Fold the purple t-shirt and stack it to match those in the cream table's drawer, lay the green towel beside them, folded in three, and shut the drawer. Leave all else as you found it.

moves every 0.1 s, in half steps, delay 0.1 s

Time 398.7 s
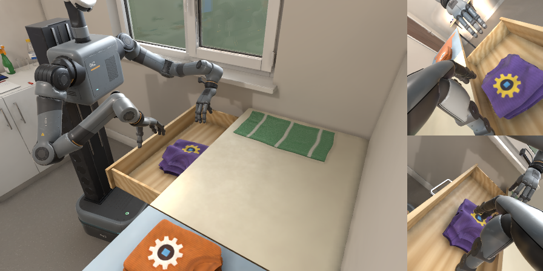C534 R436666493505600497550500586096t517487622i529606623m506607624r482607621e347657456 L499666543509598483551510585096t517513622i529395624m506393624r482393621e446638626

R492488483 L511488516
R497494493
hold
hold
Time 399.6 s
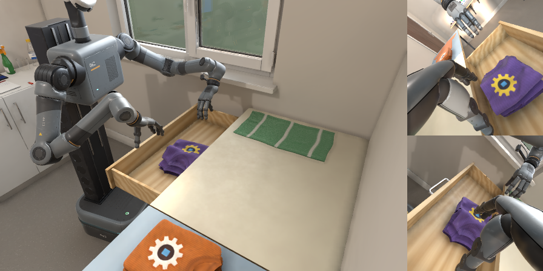C534 R436665491504600498555499583096t517487622i529606623m506607624r482607621e345656456 L500666546506598484552511585086t517505623i528404626m506401624r483401622e446636627

R521512508503526499500 L479520503500502507500t500495500i499507499m500512500r501510499
R519512507504526498500 L479520503501502506500i499511500m500512500r501511500
R519512507504526498500 L478518500500502504500t499498498i499511500m500512500r501512500
R519512507504526498500e500514526 L478518500498500506500t499492499i499511500m500512500r501512500
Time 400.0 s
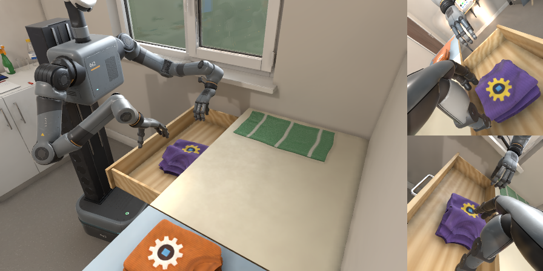C534 R441667492504600500571497571096t517487622i529606623m506607624r482607621e345658459 L495670546502599484552513585064t517497624i527416625m506416624r484414621e444638628

R521512508504526500500e502514527 L477518502500500507500t500489500i499512500m500512500r501512500
R521510508504524500500e501512524 L479520503501502506500t500488500i499512500m500512500r501512500
R519510507504524498500 L480520502501502506500t500489500i499513500m500512500r501512500
R519512507504526498500 L480518502498502506500t500489500i499513500m500512500r501512500
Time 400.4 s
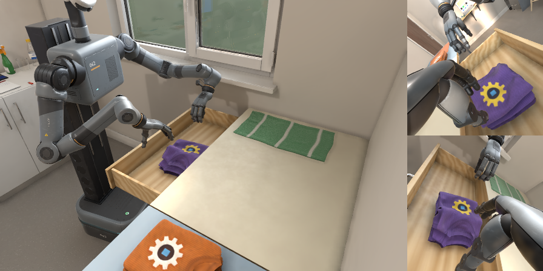C534 R445670494505600503583495556096t517487622i529606623m506607624r482607621e345661464 L490674547497599484552515584038t517485624i526430625m506431625r485429621e441640630

R519512507503526499500 L480518502498502506500t500490500i499506500m500505500r501511500
R521512508503526499500 L480520502500500507500t500489500i499506500m500505500r500505500
R521512508504526498500 L479520499501500506500t500489500m500503500r500504500
R519512507504526498500 L479518499500502504500t500497499i500504499m500502499
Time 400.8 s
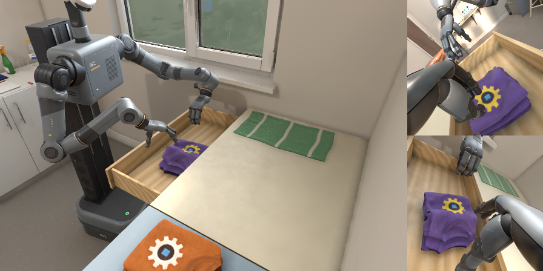C534 R450672496506600504592493538096t517487622i529606623m506607624r482607621e345663469 L486678547492598483551518584016t517473624i525440625m506440625r486440621e439642630

R519510507503526499500 L479518499500502504500t501486496i499510497m500506498
R519512507503524499500 L481520497500502504500t500496500i500501500m500501500
R521512508503524499500 L481520497t500498501
R521514508503526499500 L481520497t500502502
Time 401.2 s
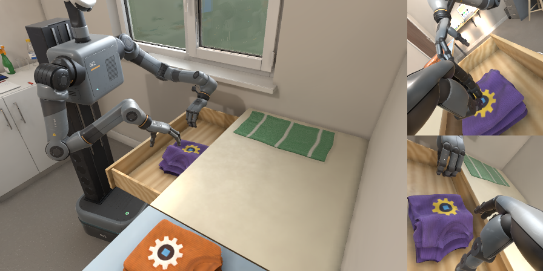C534 R454675498508600506598491519096t517487622i529606623m506607624r482607621e346666475 L481683546489598483552520583002t517463622i524446624m506444624r486442621e437644631

R520514510503526499500 L480520494t501492497i500504498m500502499
R517518511503526499500 L481520493t500499500i500499500m500499500
R517522511502526501500 L481522493m500499500
R517524513502526504500e513504517 L483522494m500499501
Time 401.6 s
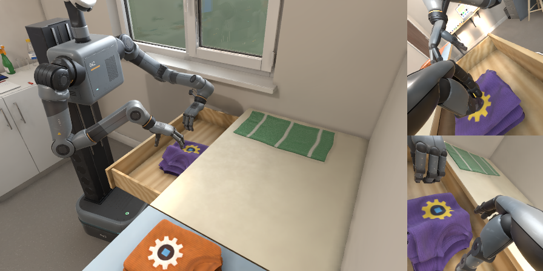C534 R458678500509599507600491499096t517487622i529606623m506607624r482607621e348667482 L477687545489598483552520583001t517461622i524445624m506443624r486442621e434646631

R516524515502526504500e517502499 L484522495
R516526515501524503500e518500490 L485522493
R516526512501524503500e521500490 L485522493
R516526512501526503500e524498492 L487524494
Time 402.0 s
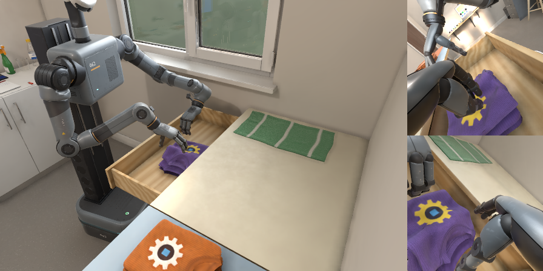C534 R462684503507600506598494480096t517487622i529606623m506607624r482607621e352668484 L474692544489598483552520583005t517464623i524443625m506442625r486442621e432648631

R516526512501526506500e527498491 L487524494
R516526512502526504500e529496492 L490524494
R516528512502526504500e529498492 L490524494
R515532514501524503500e530496493 L490524494
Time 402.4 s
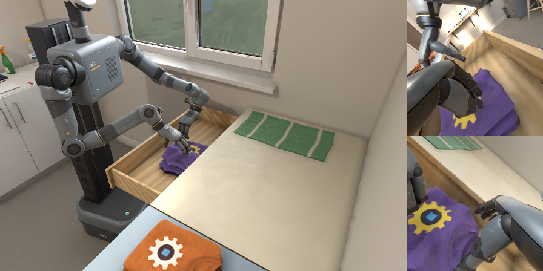C534 R465690506505600507592498461096t517487622i529606623m506607624r482607621e357667482 L471698542489598483552520583005t517464623i524443625m506443625r486442621e430650630

R514540511501520503500e526496493 L492526495
R509548508501516503500e516498501 L495526497
R506552506502510501500e504500505 L497526498
R504550505 L498522496
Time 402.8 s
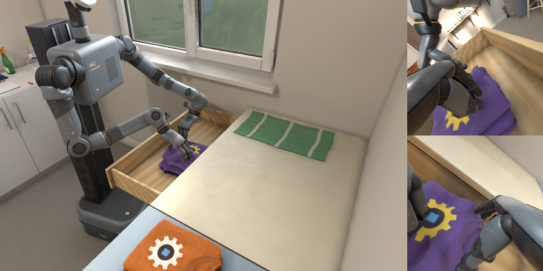C534 R468699508504600506585500448096t517487622i529606623m506607624r482607621e363667481 L470703541489598483552520583005t517464623i524443625m506443625r486442621e429651629

R502542501500500500500 L497516498
R500532500 L498510499
R499518502
hold
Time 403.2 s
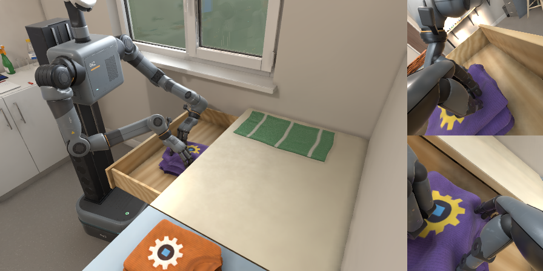C534 R469707508504600507585500447096t517487622i529607623m506607624r482607621e362667482 L469706541489598483552520583005t517464623i524443625m506443625r486442621e428652628

hold
Rm500500501
Ri500499500
Rt500501500m500500501 L500502500
L500504500
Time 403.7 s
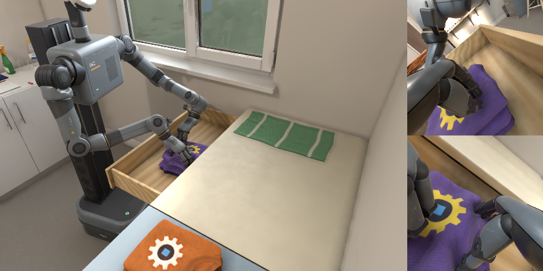C534 R469707509505600507585500447096t517487622i529606623m506607625r482607621e362667482 L469706541489598483552520583005t517464623i524443625m506443625r486442621e428652628

R500504500 L500504500
L501504498
Ri500498501 L499504497
L498504499
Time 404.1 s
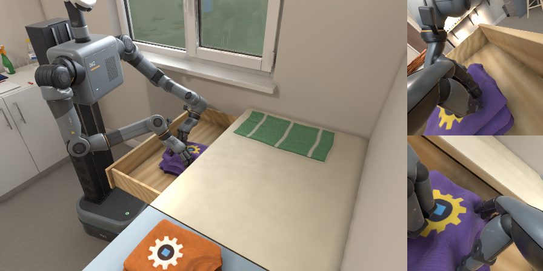C534 R469708509505600506585499447096t517487622i529607623m506607625r482607621e362667482 L469707541489598483552520583005t517464623i524443625m506443625r486442621e428652628

L500504500
L500504500
R500504500m500500499 L499504497t500501500
L499504497
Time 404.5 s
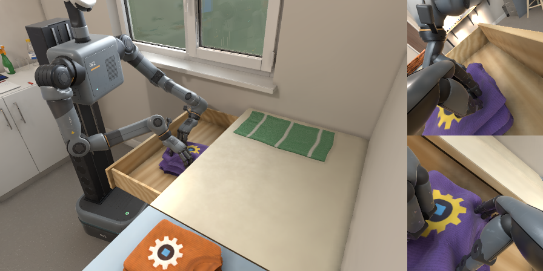C534 R469708509505600506585499447096t517487622i529606623m506607625r482607621e362667482 L469708541489598483552520583005t517464623i524443625m506443625r486442621e428652628

Ri500498500 L500504500
L500504500
R497504498t500501500
R496504495t501502500i500497501 L502502501
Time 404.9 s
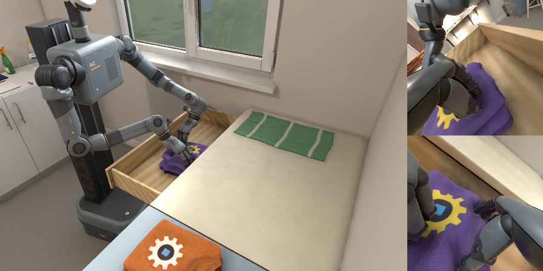C534 R469708509505600506585499447096t517487622i529606623m506607624r482607621e362667482 L469709541489598483552520583005t517464623i524443625m506443625r486442621e428652627

R494502491i500495502 L504502505
R493504488t501502500i499494502m500500501 L505504508t500501501
R491504487t500502500i499493502 L505504508
R491504487t500503501i499493502 L505504508
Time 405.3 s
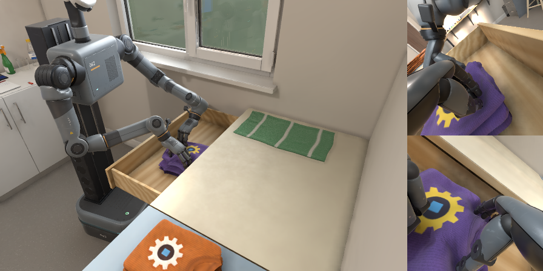C534 R468708507505600507585499448096t518489622i529603624m506607624r482607621e361667481 L470709541489598483552520583003t517462623i524442625m506443625r486442621e428652628

R491504487t499499501 L505504508t499504501
R494504487t499497500i499494501 L506504509
R494504487 L505506510t499505502
R491504487 L506506509t499506502
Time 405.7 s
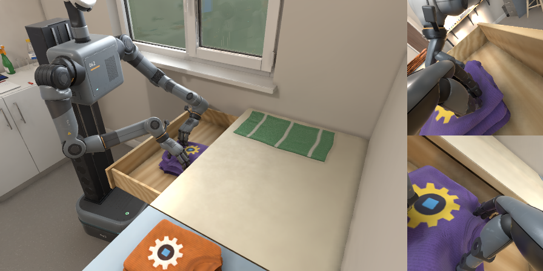C534 R466708504505600507585499448096t517488622i528598625m506607625r482607621e359667480 L470709543489598483552520583002t517461623i524442625m506443625r486442621e428652628

R491504487 L506504509t499507502
R495504490i500497501 L506504509t499509502
R497504493 L505506508t499510502
R498502496 L503506507
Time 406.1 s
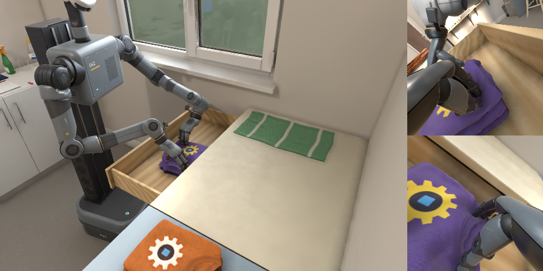C534 R465709502505600507585500448096t517487622i528596626m506607625r482607621e357667479 L471709544489598483552520583002t517461624i524442625m506443625r486442621e429652628

Lt499509501
R500504500i500499500 Lt500508501
hold
R500502500i500501500
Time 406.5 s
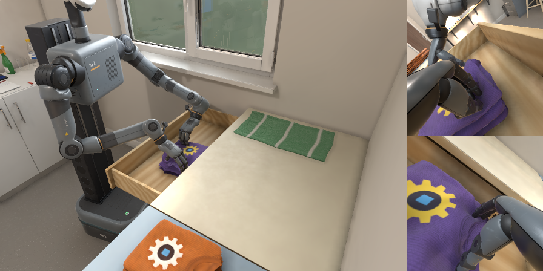C534 R464709502505600507585500447096t517487622i528595626m506607625r482607621e356667479 L471709544489598483552520583007t516466624i524442625m506442625r486442621e429652629

hold
Rm500500499
Lt501504500i500500499
hold
Lt501503500m500500499
Ri500501499 Lt501499500i500501500m500501499r500504500
Ri500502499 Lt501492498i500504499m500503499r501506500
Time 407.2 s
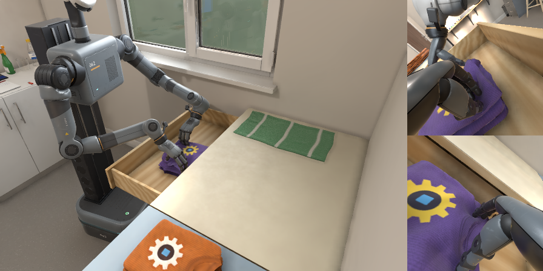C534 R464709502505600507585500448096t517487622i528596626m506607624r482607621e356667479 L472709544489598483552520583008t517467623i524442624m506442624r486442621e429652629

Lt502485496i499508498m500505499
Ri500501500 Lt502481493i499510496m500506498
Lm500504498
Lt501494498i500504499m500502499r500501500
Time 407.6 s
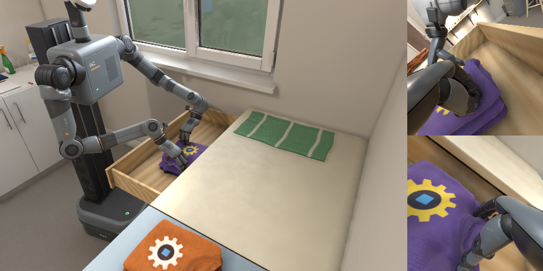C534 R464709502504600507585500448096t517487622i528597625m506607624r482607621e356667479 L472710544489598483552520583000t517456620i524447623m506446623r487448621e429652629

Lt501497499i500503499
Lt501500501i500502500m500501500
Lt501501501i500501500r500501500
Ri500499500 Lt501503501i500500501m500500501
Lt501503501r500501500
Lt500503501r500501500
Lt500503501i500499500
Ri500499501m500500501 Lr500501500
Ri500498501 Lt500503501
Ri500499500
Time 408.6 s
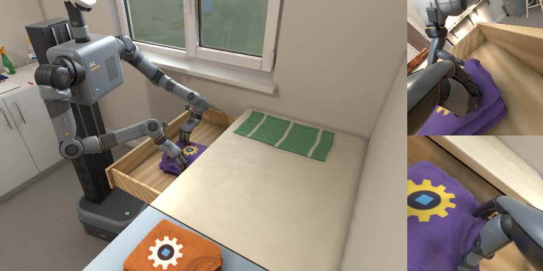C534 R464709502504600507585500447096t517487622i528596626m506607624r482607621e356667479 L472709544489598483552520583000t517459622i524446624m506446624r487450621e429652629

hold
Lt500503501
Ri500501500
Ri500499500
Rm500501499
Ri500499500
Ri500498501
Ri500499501
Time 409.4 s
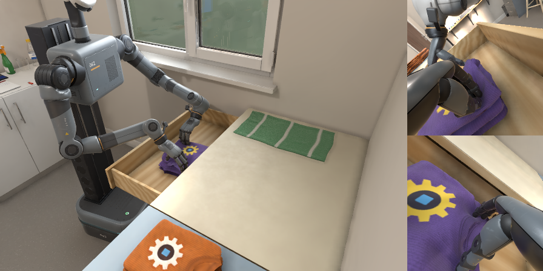C534 R464709502504600507585500447096t517487622i528596625m506607624r482607621e356667479 L472709544489598483552520583000t517460622i524446624m506446624r487450621e429652629

Ri500498501
Ri500499500
hold
Ri500501499
hold
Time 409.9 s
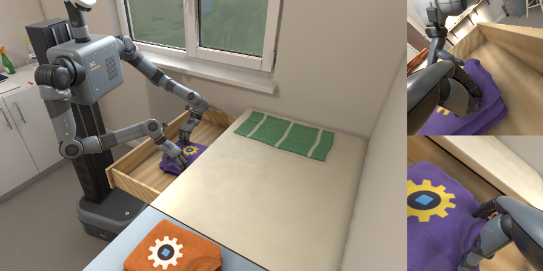C534 R464709502505600507585500447096t517487622i528595626m506607624r482607621e356667479 L472709544489598483552520583000t517460622i524446624m506446624r487450621e429652629

Ri500501500
Ri500499501m500500501
hold
Ri500499500
hold
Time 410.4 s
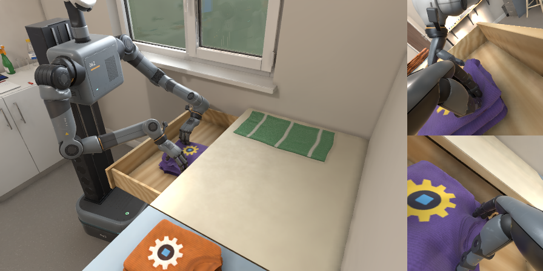C534 R464709502504600507585500447096t517487622i528596626m506607625r482607621e356667479 L472709544489598483552520583000t517460622i524446624m506446624r487450621e429652629

Ri500501499
Rm500500499
R500492500i500501500 L502492501t500505502i500497501m500498501r500498500
R500476500i500499501 L502472501t500512502i501490501m500490501r499488501
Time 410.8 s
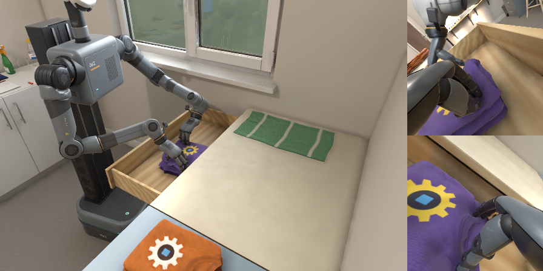C534 R464709502504600507585500447096t517487622i528596625m506607625r482607621e356667479 L472709544489598483552520583000t517460622i524446624m506446624r487450621e429652629

R499458497 L505450503t500518501i502482501m500483500r498477501
R495442492i501506499 L515430507t500518500i502482500m500486499r498481500
R490434486i501509497 L525422513m500487500r499490499
R485432483i501508497 L531420515r499493499
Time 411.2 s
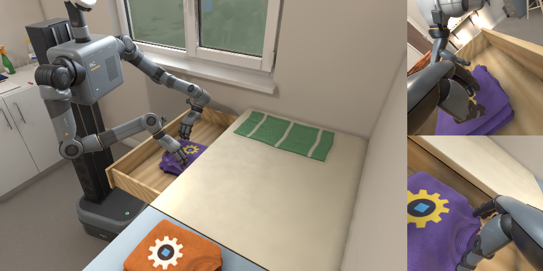C534 R463699501504600507585500447096t517487622i528600625m506607624r482607621e357667478 L474697546490598483552520583033t517479624i526428625m506430624r485430622e430649631

R482438479 L531430518502496501500
R481440474e495496482 L535436520500492500500m500498500
R477442469i500501500e492494479 L537446521499486502500
R475446465497500501500 L537452521499478502500
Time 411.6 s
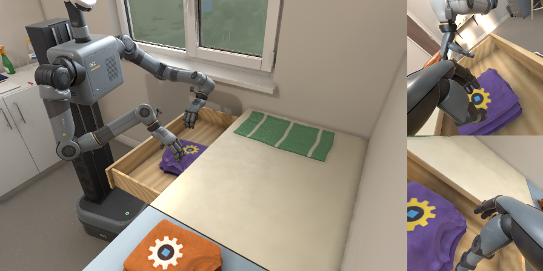C534 R459685495504600507585500447096t517487622i529605623m506607624r482607621e355666476 L481682550490598483549520585042t517482624i526424625m506424625r485424621e434645634

R475452461494500501500 L537460521500474500500
R474454455493500500500 L535464520500474500500
R473456452493500500500 L537466521500472500500
R472458451493500500500 L535466523502472501500
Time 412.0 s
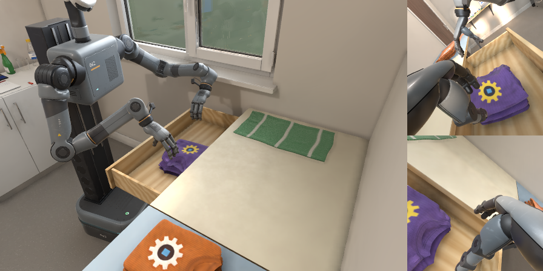C534 R454674486505600503585498447096t517487622i529606623m506607624r482607621e352665472 L489673554493598481531520593042t517483624i526424625m506424625r485424621e434642637

R472462454494500501500 L535468520500474500500
R476466459494500501500 L531470518501476498500
R482472465494500501500 L524476515501480498500
R486478474 L517484511500486500500
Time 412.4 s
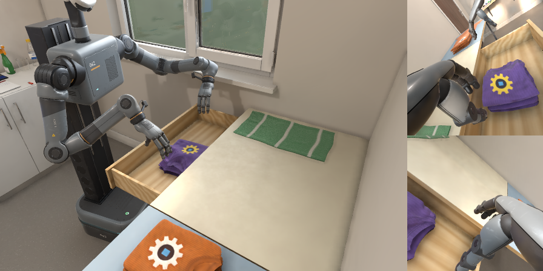C534 R448667476504600499585496448096t517487622i529606623m506607624r482607621e349663468 L496666559497598481513519597042t517483624i526424625m506424625r485424621e433640641

R491486485497500501500 L510490506500492500500
L505496503
hold
hold
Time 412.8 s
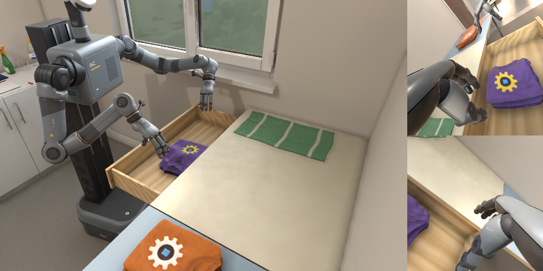C534 R447664473504600497585495447096t517487622i529606623m506607624r482607621e348662466 L498665560498598481508520598042t517483624i526424625m506424625r485424621e433639642

hold
L498500499
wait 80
B505500500
B517500500
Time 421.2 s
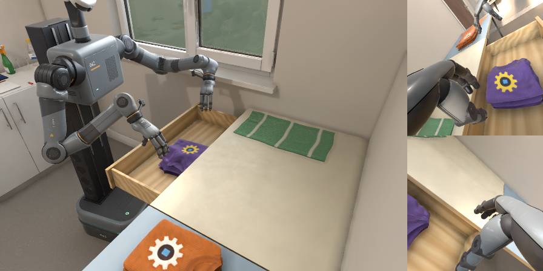C534 R447664474504600497585495447096t517487622i529606623m506607624r482607621e348662466 L498665560498598481508519598042t517483624i526424625m506424625r485424621e433639642

B533500499
B545500497
B554500497
B557500497
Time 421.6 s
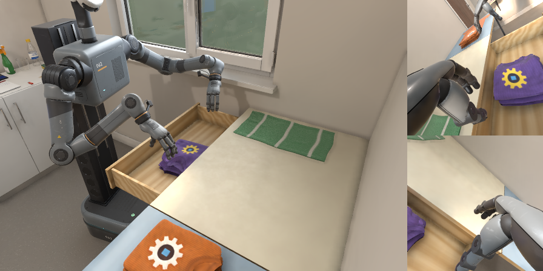C534 R458664470504600497585495448096t517487622i529606623m506607624r482607621e360662462 L510664556499598480508520598042t517483624i526424625m506424625r485424621e444639638

B554499498
B546499499
B536500501
B522500502
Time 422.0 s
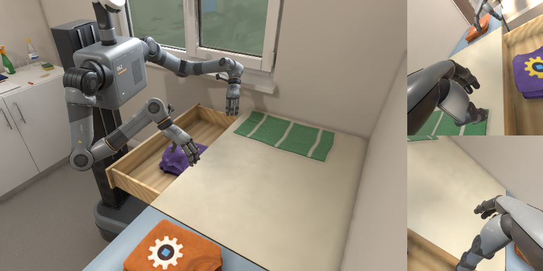C534 R480665461504600497585496447096t517487622i529606623m506607624r482607621e381662455 L532665547498598481509519598042t517483624i526424625m506424625r485424621e467639629

hold
hold
hold
hold
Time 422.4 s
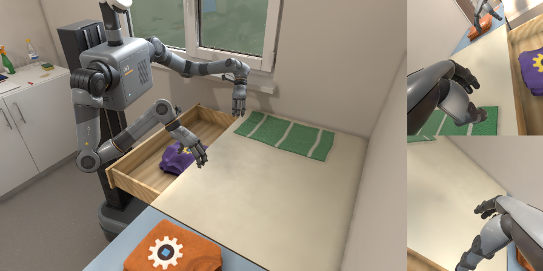C534 R485664459504600497585495447096t517487622i529606623m506607624r482607621e387662453 L537665545498598481509519598042t517483624i526424625m506424625r485424621e472639627

hold
hold
hold
hold
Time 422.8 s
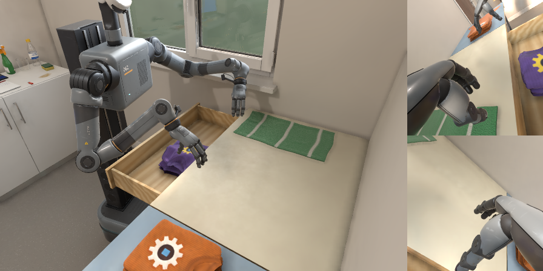C534 R485664460504600497585495447096t517487622i529606623m506607624r482607621e387662453 L537665546498598481508519598042t517483624i526424625m506424625r485424621e472639628

hold
hold
hold
hold
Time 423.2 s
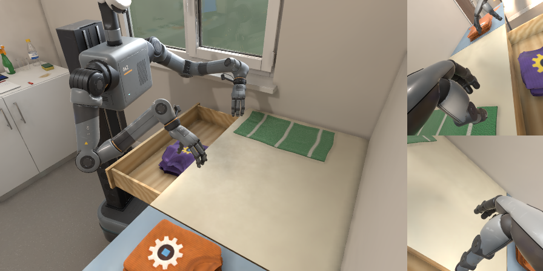C534 R485664460504600497585495447096t517487622i529606623m506607624r482607621e387662453 L537665546498598481508519598042t517483624i526424625m506424625r485424621e472639628

hold
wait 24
L509502494502494501500t500503500i500497500m500497500r500497500
L519502488502486501500t500509500i501491500m500491500r499491500
L531504482503480499500t500514500i501486500m500486500r499486500
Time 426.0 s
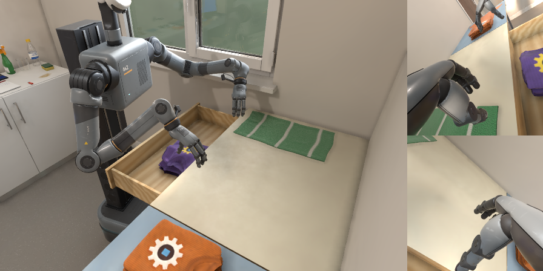C534 R485664460504600497585495447096t517487622i529606623m506607624r482607621e387662453 L538665545498598481505519598045t517484624i526423625m506423625r485423621e472639627

L538504477504476500500t500517500i502483500m500483500r498483500
L539506475504474500500t500518500i502483500m500482500r499485499
L539506475504472500500t500518498i501487500m500482500r498482500
L538506477504472500500i501492499
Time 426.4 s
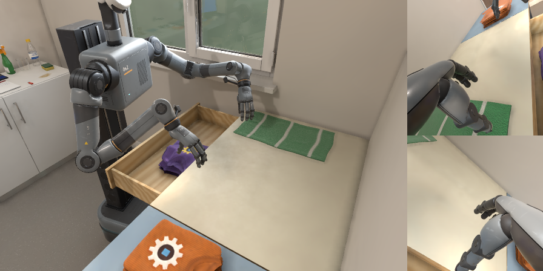C534 R485664460504600497585495447096t517487622i529606623m506607624r482607621e387662453 L547666540500599484487516598086t516505624i528402625m506402625r483403621e475639624

L539504475504474500500i501494498
L539506475504474500500
L539506475504472500500
L539506475504474500500
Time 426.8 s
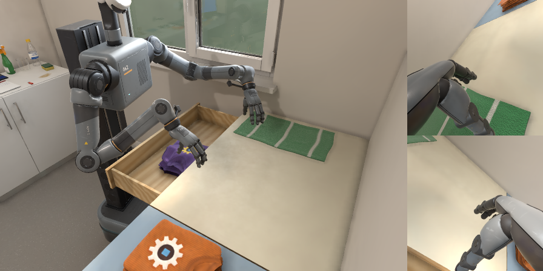C534 R485664460504600497585495447096t517487622i529606623m506607624r482607621e387662453 L555667535502599488467512594096t516513622i529397625m506393625r482393621e479639618

L539506475504474500500
L539506475506472499500
L539506475506472499500
L539504475504474500500
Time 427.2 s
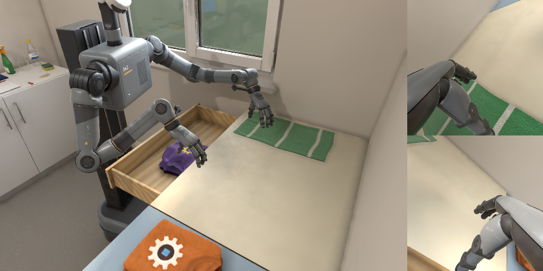C534 R485664460504600497585495447096t517487622i529606623m506607624r482607621e387662453 L564669530503600492449508585096t516513622i529397624m506393625r482393621e483639611

L539506475504474500500
L539512475504474500500
L538516477504472500500
L538520477504472500500
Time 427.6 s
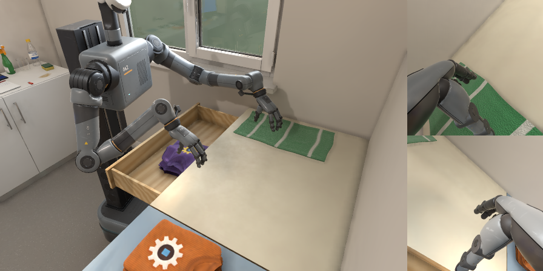C534 R485664460504600497585495447096t517487622i529606623m506607624r482607621e387662453 L573671525503600496433505574096t516513622i529397624m506393625r482393621e488639602

L539524475503474502500
L537534476503474502500
L532538480503474502500
L525542483503482502500
